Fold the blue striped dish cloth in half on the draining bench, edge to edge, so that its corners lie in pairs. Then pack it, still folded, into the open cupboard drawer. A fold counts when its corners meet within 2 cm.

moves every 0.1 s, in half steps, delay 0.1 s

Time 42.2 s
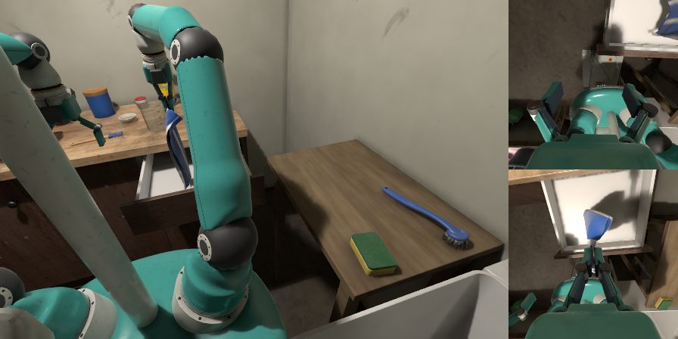C535 R420564431495599513597501523003e466520368 L375573386500600500596500528096e361510315

R408532479494494503500
R411532479496494502500
R428526484
R448516488499498501500
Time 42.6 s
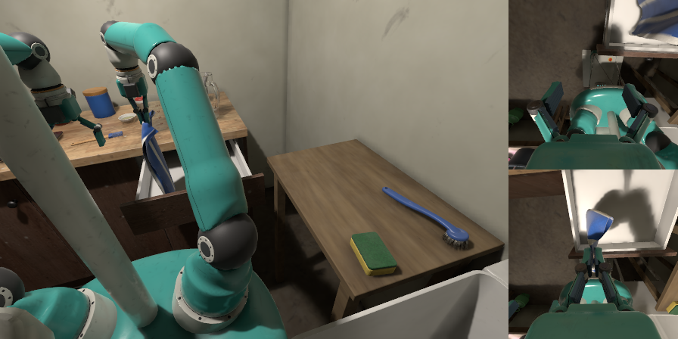C535 R400572427494599509596503527003e453525371 L375573386500600500596500528096e361510315

R474506493
hold
hold
hold
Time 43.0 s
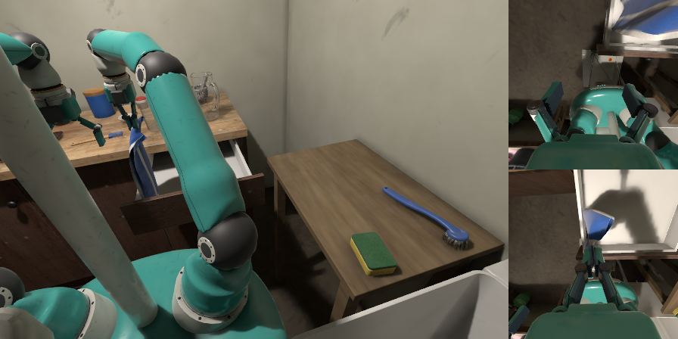C535 R393575425494599508596504527003e448528371 L375573386500600500596500528096e361510315

hold
hold
hold
R500498500500498500500
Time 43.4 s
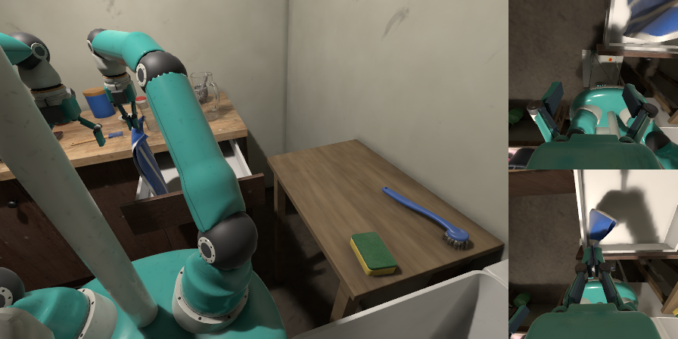C535 R393575425493599508596504527003e448528371 L375573386500600500596500528096e361510315

hold
hold
R500496497
hold
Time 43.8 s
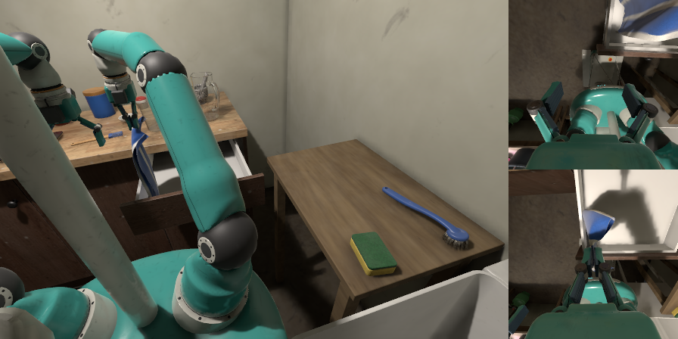C535 R393575425493599508596504528003e448528371 L375573386500600500596500528096e361510315

R504508498499500499500
R513532504494500495500
R526552510491500495500
R545562513493500496500
